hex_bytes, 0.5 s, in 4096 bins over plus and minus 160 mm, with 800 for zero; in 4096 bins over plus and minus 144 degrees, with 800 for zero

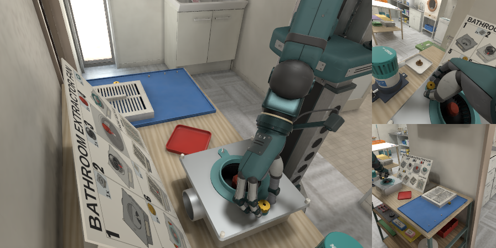R 168 396 251, 24 92 -31, -83 3 -55, 28, tips 15 24 125, 21 67 126, 4 69 125. Base. Camera 496, 3 64 77, 100 -5 0

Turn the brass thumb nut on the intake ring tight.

81B7F480B7FB608535B7A7FF8168008017F28018007DC7FD800800800
